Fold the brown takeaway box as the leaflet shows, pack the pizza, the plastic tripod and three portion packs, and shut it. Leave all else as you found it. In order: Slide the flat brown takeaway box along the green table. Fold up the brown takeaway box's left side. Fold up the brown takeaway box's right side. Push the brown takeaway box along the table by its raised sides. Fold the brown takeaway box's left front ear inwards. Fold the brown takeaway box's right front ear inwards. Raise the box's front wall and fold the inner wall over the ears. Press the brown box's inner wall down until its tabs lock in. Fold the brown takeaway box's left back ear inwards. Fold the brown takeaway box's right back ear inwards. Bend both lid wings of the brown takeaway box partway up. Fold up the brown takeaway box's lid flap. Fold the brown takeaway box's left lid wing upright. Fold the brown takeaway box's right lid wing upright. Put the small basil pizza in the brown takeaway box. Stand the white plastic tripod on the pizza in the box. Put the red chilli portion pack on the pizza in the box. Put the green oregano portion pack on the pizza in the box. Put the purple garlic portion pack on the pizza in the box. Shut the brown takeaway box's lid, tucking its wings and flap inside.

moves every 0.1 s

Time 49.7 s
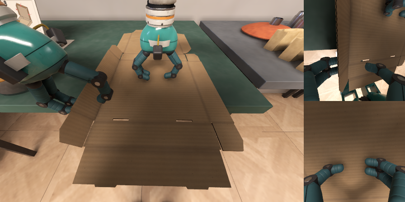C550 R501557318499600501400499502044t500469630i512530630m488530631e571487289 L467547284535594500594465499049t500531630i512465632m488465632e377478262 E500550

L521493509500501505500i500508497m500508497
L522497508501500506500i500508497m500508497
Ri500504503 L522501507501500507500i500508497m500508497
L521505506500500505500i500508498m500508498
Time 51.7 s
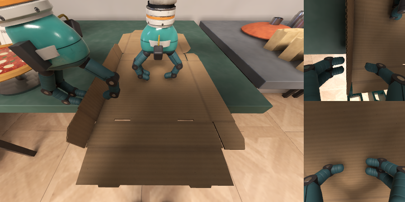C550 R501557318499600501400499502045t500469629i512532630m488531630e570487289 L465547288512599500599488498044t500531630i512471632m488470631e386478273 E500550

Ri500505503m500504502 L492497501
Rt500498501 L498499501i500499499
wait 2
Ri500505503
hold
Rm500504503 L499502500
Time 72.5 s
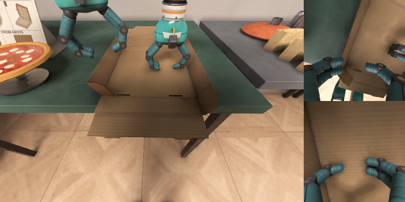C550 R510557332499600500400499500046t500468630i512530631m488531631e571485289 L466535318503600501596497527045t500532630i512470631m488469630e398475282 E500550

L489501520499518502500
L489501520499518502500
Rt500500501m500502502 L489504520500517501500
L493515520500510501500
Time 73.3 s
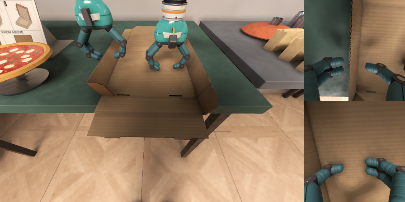C550 R510557332499600500400499500046t500468630i512531631m488531631e571485289 L460549335500600499600500498045t500532630i512470631m488469630e407480285 E500550

Rt500500502m500501502 L512508504501500507500
L515503501501500509500
Ri500505502 L515504500500500510500
L515503500500500509500
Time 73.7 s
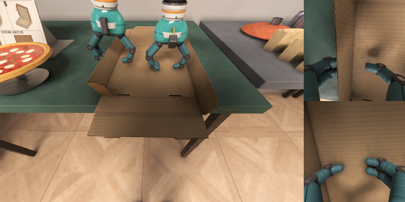C550 R510557332499600500400499500046t500468630i512531631m488532631e571485289 L466551335487599500599513498046t500532630i512469631m488469630e417480289 E500550

L514503500501500508500
Rt500499501m500500501 L509506500501500506500
L505510500500500504500i500502499m500502500
L502513500
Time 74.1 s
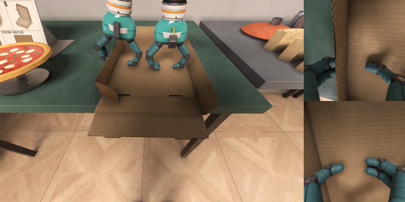C550 R510557332499600500400499500046t500468630i512531631m488531631e571485289 L469554335477597500597523498047t500532630i512468631m488468630e425481290 E500550

R500505500i500504502 L502512500500500502500m500503500
R500493500 L501510500i500503499
R500480500 Li500504499m500504500
R500469501t500501499i500499499m500499499 L500509500499500501500i500505499m500505500
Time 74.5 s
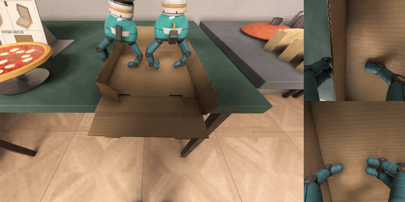C550 R510553331500600500400500501048t500467631i512534633m488532632e572483290 L469555336477597501597523498047t500531628i512467630m488467631e426482290 E500550

R500468501i500497498e504480504 Lt500502502
R501468501i500496498 Li500505500m500506500
R502471498t500500499 Li500506499
R508485484 Lm500506499
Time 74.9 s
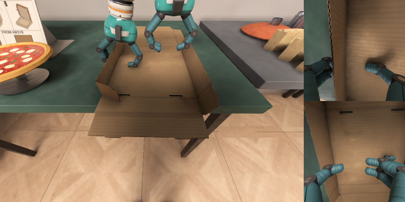C550 R510539331500600500400500501045t500469630i512531631m488530631e574475291 L469555336477597501597523498046t500531628i512468631m488468631e426482290 E500550

R515498469500500502500 Lt500502503
R519505461 Li500506500
R519506460499501502500 Lm500506499
R518506461499501502500 Lt500502503
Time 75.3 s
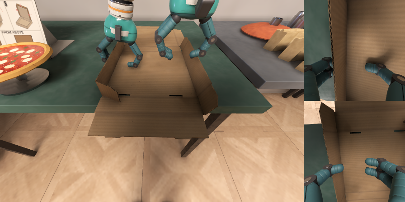C550 R518539315497600501400497501045t500469629i512531631m488530631e589477286 L469555336477597501597523498046t500531629i512468631m488468631e426482290 E500550

R518506461499500502500 Li500507499m500506498
R518506461499500502500e530501484 Lm500507498
R519506461499501502500e529500483 Lt500502503
R519506461499501502500e528501481
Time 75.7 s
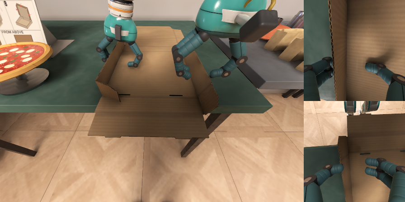C550 R526541297494600501400494502045t500469629i512531631m488530631e602478279 L469554336477597501597523498046t500531629i512469631m488469631e425482291 E500550

R517505464499500502500 Li500507498
R510503478
R503502493499500501500 Li500507498m500507497
hold
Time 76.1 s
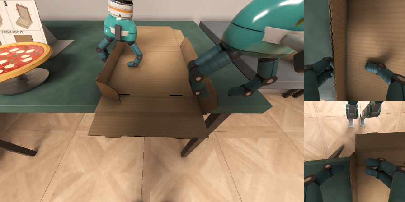C550 R530542286491600501400491502045t500468629i512531631m488530631e609478273 L469555336477597501597523498046t500532629i512469631m488469631e426482290 E500550

hold
Li500507498
Lt500502504
R500500503
hold
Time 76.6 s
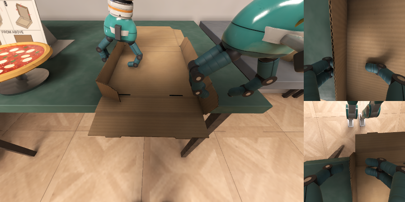C550 R530542286491600500400491502045t500468629i512531631m488530631e609478273 L469554336478597501597522498046t500532629i512469631m488469631e425482290 E500550

Lm500507497
R501501502 Li500508498
hold
hold
R500509501
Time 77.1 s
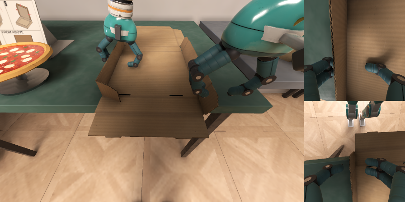C550 R530542287491600500400491502045t500468629i512531631m488530631e609478273 L469554336478597501597522498046t500532629i512469631m488469631e425482290 E500550

R500518501
R501522502
R499520502 Li500508497
R492514502 Lm500508497
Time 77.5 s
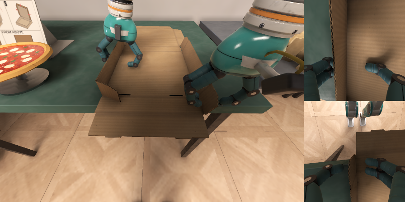C550 R529551287491600500400491502045t500468629i512531631m488530631e608483273 L469554336478598501597522498046t500532629i512469631m488469631e425482290 E500550

R485509501
R480502502500504500500 Lt500501504
R479496504500508500500
R483494506500512500500
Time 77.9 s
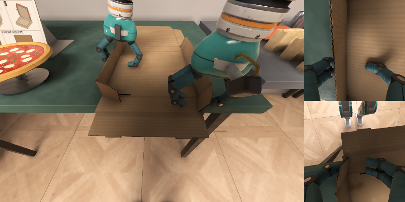C550 R521551288491600501401491510046t500468630i512531631m488530631e601487277 L469554336478598501598522498046t500532629i512469631m488469631e425482290 E500550

R487495508500515500500
R490496510500516500500 Lt500501503
R491496512500517500500t500501500 L501510499
R492496514500517500500
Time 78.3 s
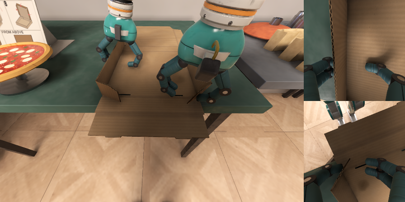C550 R517549292492600503407491535046t500467630i512531631m488530631e596488279 L469554336478598501598522498046t500532629i512469631m488469631e425482290 E500550

R493497515500517500500
R495498516500517500500t500502500
R496498517501516500500t500502499 Lt500500503
R499498517501516500500
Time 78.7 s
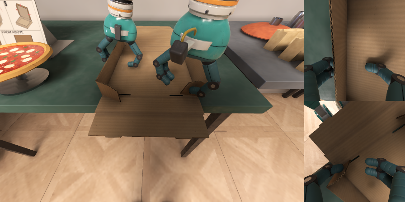C550 R514548299493600505419491558045t500468630i512531631m488530631e593489281 L469554336478598501598522498046t500532629i512469631m488469631e425482290 E500550

R501499517500517500500
R503500518500517500500
R504501518500516500500
R506502517500516500500
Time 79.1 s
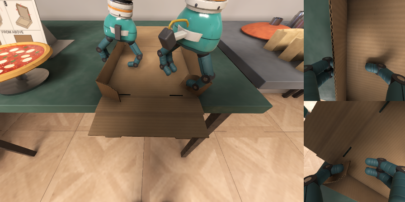C550 R516548306495600507436492576045t500469629i512531631m488530631e591489282 L469554336478598501598522498046t500532629i512469631m488469631e425482290 E500550

R508502516500517500500
R510503515500517500500
R510503513500514500500
R504498503500505500500
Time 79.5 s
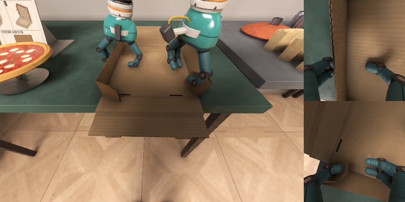C550 R520548311496600507455492589044t500469629i512531631m488530631e592490281 L469554336478598501598522498046t500532629i512469631m488469631e425482290 E500550

R496492493500496500500 Lm500509496
R492489489500491500500e499492504 Lt500499503
R492489489500491500500 Li500509497
R495487491500491500500t500500501
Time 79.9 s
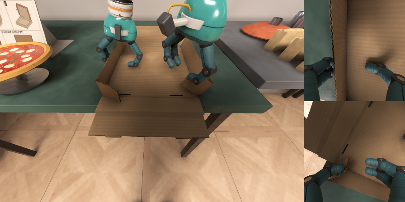C550 R516543306495600508444491583044t500469629i512531631m488530631e592487282 L469554336478598501598522498046t500532629i512469630m488469630e425482290 E500550

R497484493500491500500
R498482494500491500500
R498484494499491500500t500499500
R498491496499494500500
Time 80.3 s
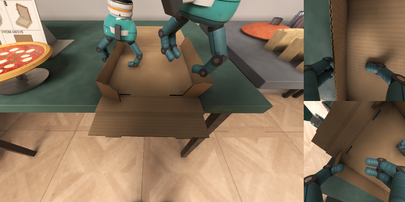C550 R515536303494600507434491575045t500469630i512531631m488530631e592484283 L469554336478598501598522498046t500532629i512469630m488469630e425482290 E500550

Lm500509497
hold
R501501502
R501500501500499500500
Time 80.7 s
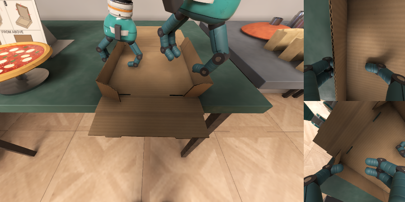C550 R515535303494600507433491574045t500468630i512531631m488530631e592483284 L469554336478598501598522498045t500532629i512469630m488469630e425482290 E500550

R501501500500493500500
R501501499500485499500
R501501498500482498500 Lt500498502
R500501497500482498500
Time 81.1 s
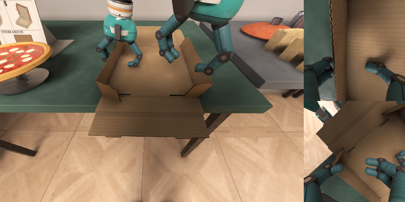C550 R516535302495600506421492561045t500468630i512531631m488530631e592482284 L469554336478598501598522498045t500531629i512469630m488469630e425482290 E500550

R500501497500482499500
R501501497500482499500
R501502497500482499500
R500502498501482499500
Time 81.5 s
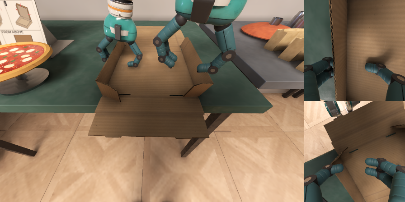C550 R516536300495600505406494533045t500468630i512531631m488530631e592481284 L469554336478598501598522498045t500531629i512469630m488469630e425482290 E500550

R501501498501482498500
R501501498500482498500
R501501497500482498500
R501501497500482499500
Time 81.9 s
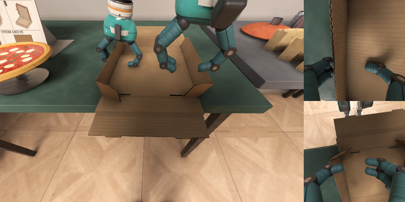C550 R516536298496600505400496505045t500468630i512531631m488530631e592480284 L469554336478598501598522498045t500531629i512469630m488469630e425482290 E500550

R501501497500482499500
R501501498500482498500
R501501498500482498500
R500501497500482499500
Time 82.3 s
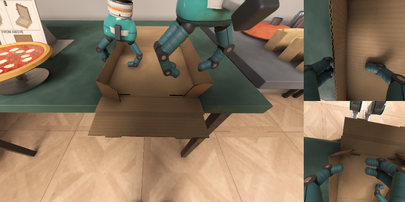C550 R516536297497600505402498481045t500468630i512531631m488530631e592479284 L469554336478598501598522498045t500531629i512469630m488469630e425482290 E500550

R501501497500482499500
R501501498500482498500e500493501 Lt500498503
R501501498500482498500
R500501497500482499500
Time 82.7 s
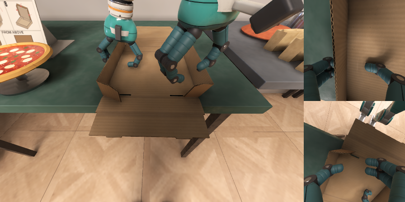C550 R516537295498600505413501451045t500468630i512531631m488530631e592477285 L469555336478598501598522498044t500531629i512470630m488470630e425482290 E500550

R501502497500482499500 Li500508498
R501501498501482499500
R500501497501482499500
R500501497500482498500
